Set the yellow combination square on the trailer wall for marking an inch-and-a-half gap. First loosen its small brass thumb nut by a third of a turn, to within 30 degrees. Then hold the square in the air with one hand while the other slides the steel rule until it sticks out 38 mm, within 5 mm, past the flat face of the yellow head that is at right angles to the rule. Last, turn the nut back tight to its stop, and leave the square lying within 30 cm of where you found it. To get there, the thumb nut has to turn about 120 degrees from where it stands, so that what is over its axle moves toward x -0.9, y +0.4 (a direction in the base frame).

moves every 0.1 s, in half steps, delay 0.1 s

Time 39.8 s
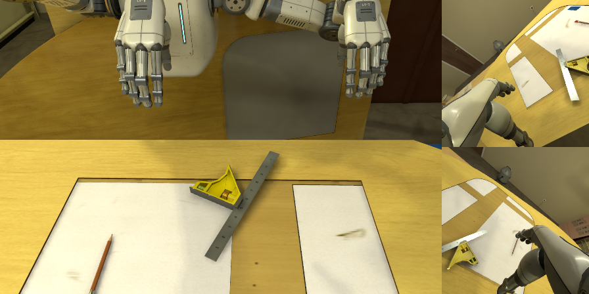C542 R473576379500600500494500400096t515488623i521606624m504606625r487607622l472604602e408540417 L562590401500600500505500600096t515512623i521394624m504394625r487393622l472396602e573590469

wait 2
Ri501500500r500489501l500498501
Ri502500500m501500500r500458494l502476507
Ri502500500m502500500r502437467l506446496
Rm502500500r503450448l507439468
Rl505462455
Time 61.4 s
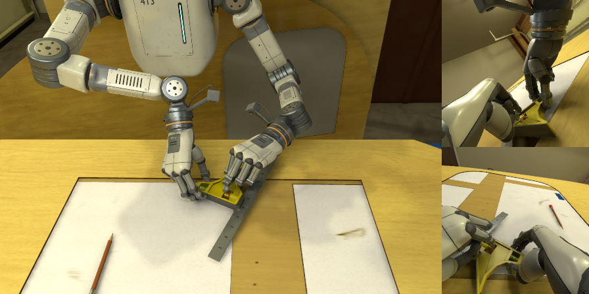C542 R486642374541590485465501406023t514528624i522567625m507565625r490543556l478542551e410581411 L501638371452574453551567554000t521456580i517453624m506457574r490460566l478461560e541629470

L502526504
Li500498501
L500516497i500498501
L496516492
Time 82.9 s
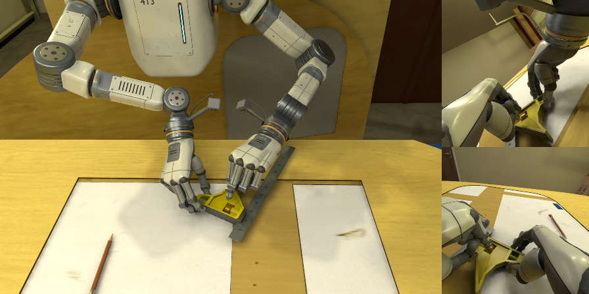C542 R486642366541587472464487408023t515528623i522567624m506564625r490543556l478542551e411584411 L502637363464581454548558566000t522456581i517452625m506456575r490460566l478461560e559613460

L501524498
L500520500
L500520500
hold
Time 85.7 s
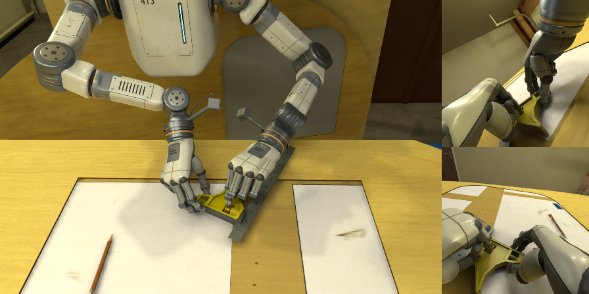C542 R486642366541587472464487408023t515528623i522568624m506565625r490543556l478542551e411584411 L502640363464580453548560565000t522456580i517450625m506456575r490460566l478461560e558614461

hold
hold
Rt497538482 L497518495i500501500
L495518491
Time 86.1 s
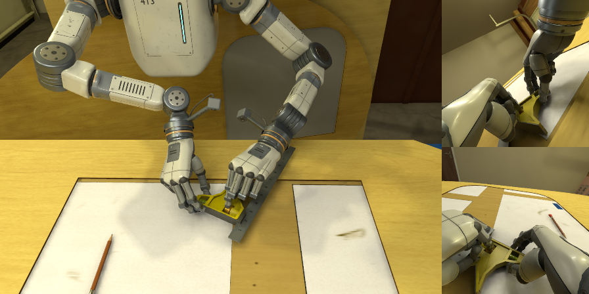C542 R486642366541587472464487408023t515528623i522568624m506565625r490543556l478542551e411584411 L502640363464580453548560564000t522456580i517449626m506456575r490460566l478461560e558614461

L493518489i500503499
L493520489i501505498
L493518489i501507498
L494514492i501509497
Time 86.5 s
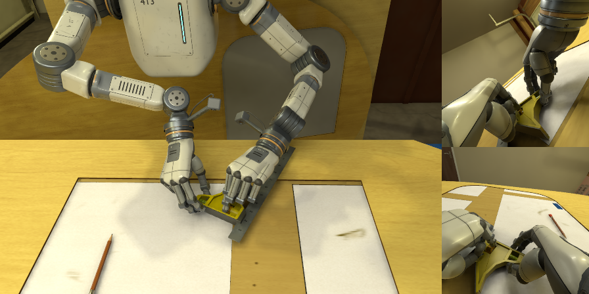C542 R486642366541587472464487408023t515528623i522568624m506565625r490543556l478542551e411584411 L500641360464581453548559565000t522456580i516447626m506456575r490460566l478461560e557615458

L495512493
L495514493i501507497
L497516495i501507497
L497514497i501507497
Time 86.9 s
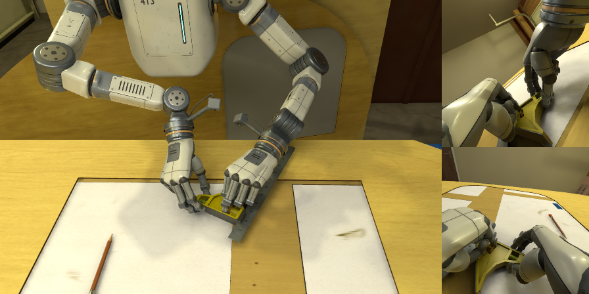C542 R486642366541587472464487408023t515528623i522568624m506565625r490543556l478542551e411584411 L499641359464580453548559565000t522456580i517453624m506456575r490460566l478461560e556616457

L500498500i501506498
L500484503
L503478505
L505480509i501505498
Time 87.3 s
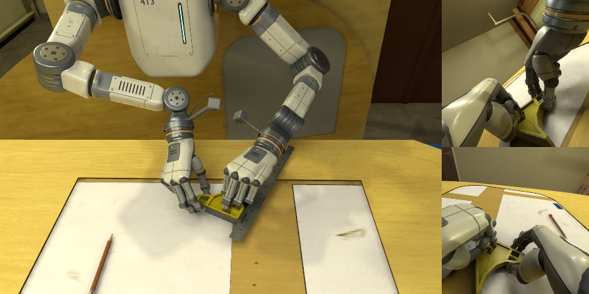C542 R486642366541587472464487408022t514528623i522567624m506565625r490543556l478542551e411584411 L500638360464581454548558565000t522456580i518458622m506456575r490460566l478461560e557614457

L508492515i499497501
L512502517i499495502
L508516512i499494502
L502524504i499497501
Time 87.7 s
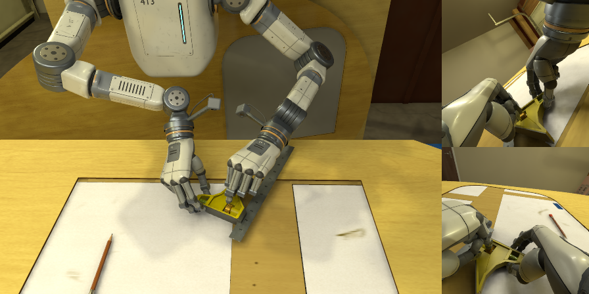C542 R486642366541587472464487408022t514528623i522567624m506565625r490543556l478542551e411584411 L502638363464581454548558565000t522456580i518454624m506456575r490460566l478461560e559613460

L500526500
L498522499
L498524499
hold
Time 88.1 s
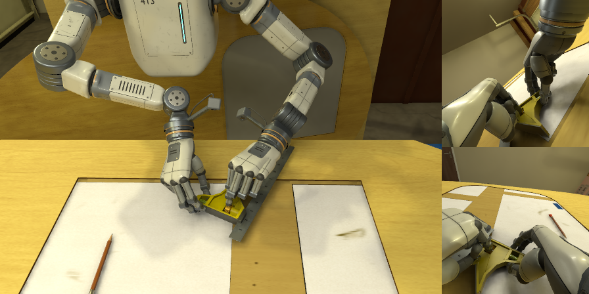C542 R486642366541587472464487408022t514529623i522568624m506565625r490543556l478542551e411584411 L502639363464580453548560564000t522456580i517453624m506456575r490460566l478461560e559614461

hold
L498522496
L496522492504498498500e496502492
L493522489
L493524489i500499501
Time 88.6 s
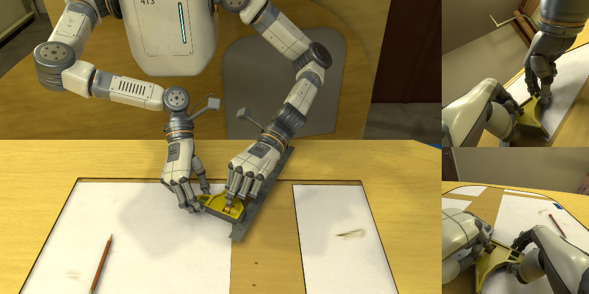C542 R486642366541587472464487408023t514529623i522568625m506565625r490543556l478542551e411584411 L501639362464580452547560565000t522456580i518455623m506456575r490460566l478461560e559613460

L493526489
L492528488i499495502
L493528486i499493503
L492530488i498492503
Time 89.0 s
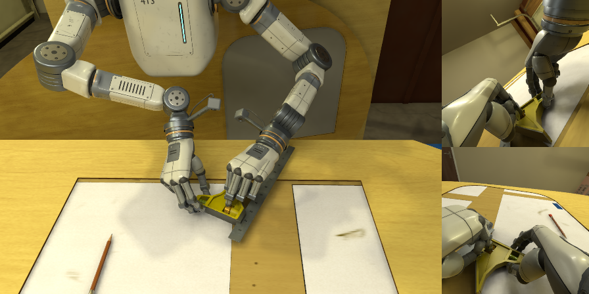C542 R486642366541587472464487408023t514529623i522568625m506565625r490543556l478542551e411584411 L500639360464580452547560565000t522456580i518457623m506456575r490460566l478461560e557614458

L494526492i498492503
L495524493i498490503
L497498497i499496501
L500482500i499494501
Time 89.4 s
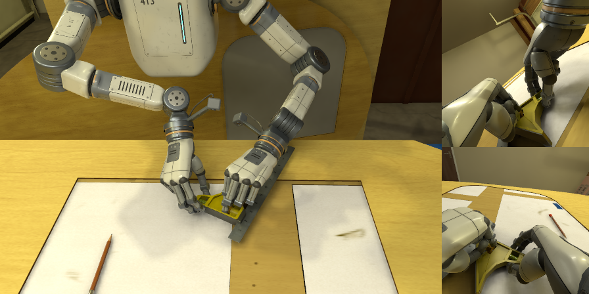C542 R486642366541587472464487408022t514529623i522568625m506565625r490543556l478542551e411584411 L500640359464581453547559565000t522456580i517452625m506456575r490460566l478461560e557614457

L498476499
L500474497i499496501
L500470500i500501500
L501462498
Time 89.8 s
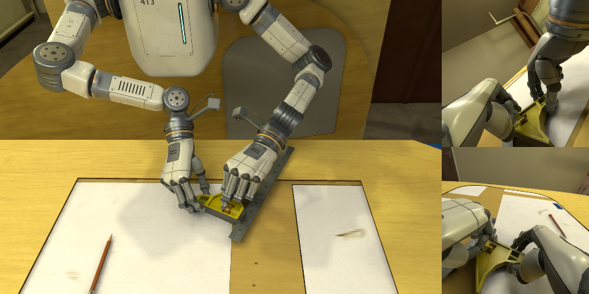C542 R486642366541587472464487408022t514529623i522568625m506565625r490543556l478542551e411584411 L500635359465581454548558566000t522456580i517450625m506456575r490460566l478461560e558613457

L501474498i500501500
Li500501500
Rt498537483m500479489
L500502500
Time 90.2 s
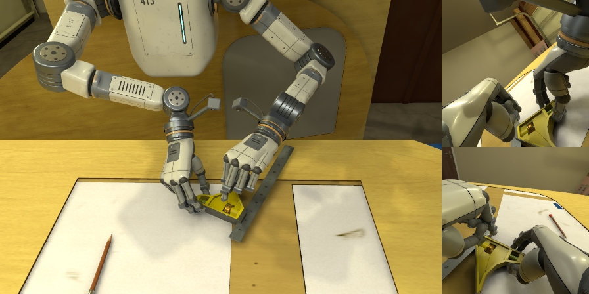C542 R486642366541587472464487408022t514529623i522568625m506565625r490543556l478542551e411584411 L500631359465581454548558566000t522456580i517452625m506456575r490460566l478461560e559612456

Rt498529489i499483494m499483492 L500500500
R499508502t498510498i500494499m497493498 L502486501
R499502502500498503500t500499500i499502500m498501500 L506470502
R499500502t500497500i499504500m499503500 L517460511
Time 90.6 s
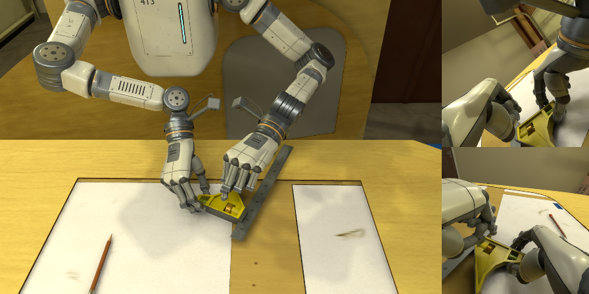C542 R486642366541587472464487408024t514528624i523568625m507565626r490543556l478542551e411583411 L500629360465581454548558566000t522456580i517452625m506456575r490460566l478461560e560611456

Rt500496500i499505500m499505500 L529458519
Rt500485500i500514500m499514499r500498504l500499501 L539464525
Rt501484501i501510501m499512500r500499504l501498505 L544474529
Rt501484500i501504500m500507500r500498507l500499504 L547480531
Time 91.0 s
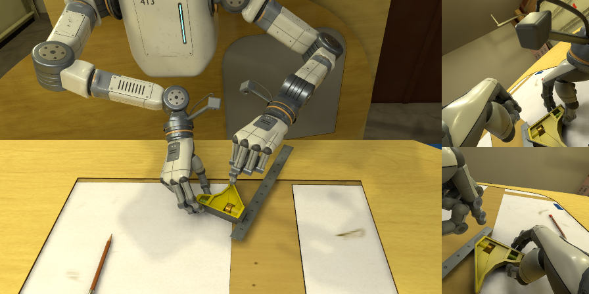C542 R486641366540587472465487407042t515520624i523579625m506576625r490542558l478541552e411583411 L507620364465581453547558566000t522456580i517452625m506456575r490460566l478461560e567602462

Rt500489500r500500504l500499503 L548486530
Rr500501503l500500502 L545490527
Rr500500502 L539494525
Rt498498500l500500502 L529498519
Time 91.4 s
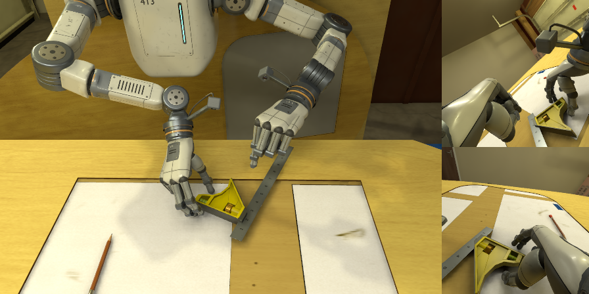C542 R486641366540587472465487407055t517509624i523579625m506579625r490542563l478540556e411583411 L517617370465581453548559566000t522456580i517452625m506456575r490460566l478461560e570597470

R500500500 L521500512
R499480502t497500501r500499502l500500502 L512500505
R496454505t497501501
R488430511t500504500l501500501
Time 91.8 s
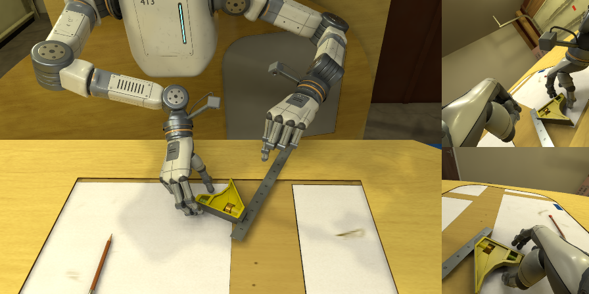C542 R486638366540587473465487407056t514509624i523579625m506579625r490540565l478540559e410580410 L521617373464581453547559566000t522456580i517452625m506456575r490460566l478461560e570598473

R479420516t501505500l501499501
R471432522
R466448529
R468468526
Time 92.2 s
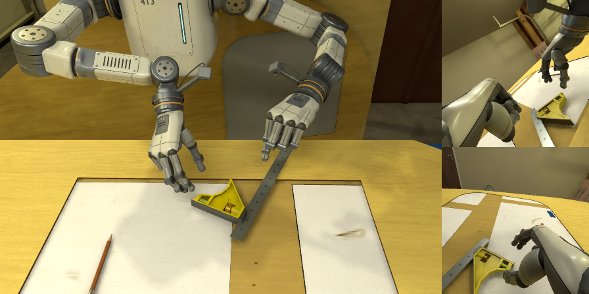C542 R480623370540587472465487407051t515513624i523579625m506579625r490540566l479539560e402571411 L521617373464581454548558566000t522456580i517452625m506456575r490460566l478461560e570598473

R476480519
R488492511
hold
hold
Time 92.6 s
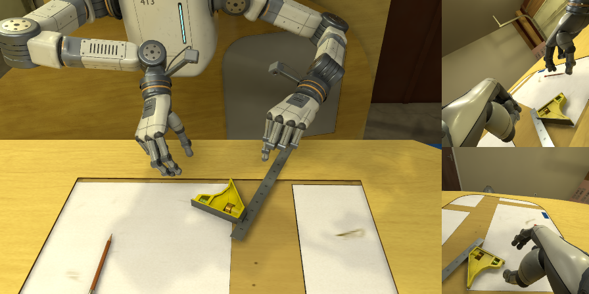C542 R476619374540587472465487407050t515514625i523579625m506579625r490540566l479539560e399570412 L521617373465581454548558566000t522456580i517452625m506456575r490460566l478461560e570598473

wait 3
L499500502
hold
hold
L502500501
hold
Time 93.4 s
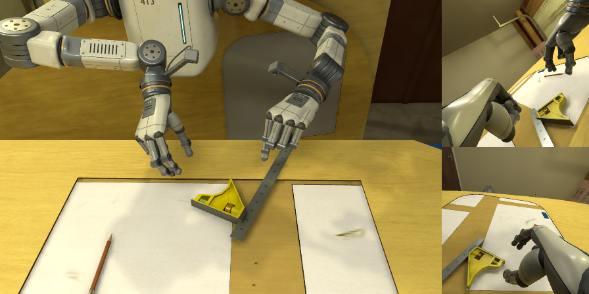C542 R476619374540587472465487407050t515514625i523579625m506579625r490540566l479539560e399570412 L521617373465581454548558566000t522456580i517452625m506456575r490460566l478461560e570598473

hold
hold
hold
hold
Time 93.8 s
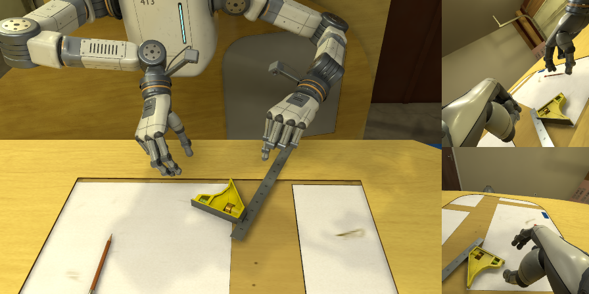C542 R476619374540587472465487407050t515514625i523579625m506579625r490540566l479539560e399570412 L521617373465581454548558566000t522456580i517452625m506456575r490460566l478461560e570598473

hold
hold
hold
hold
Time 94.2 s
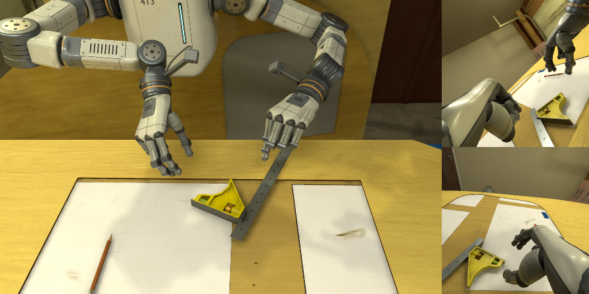C542 R476619374540587472465487407050t515514625i523579625m506579625r490540566l479539560e399570412 L521617373465581454548558566000t522456580i517452625m506456575r490460566l478461560e570598473

done
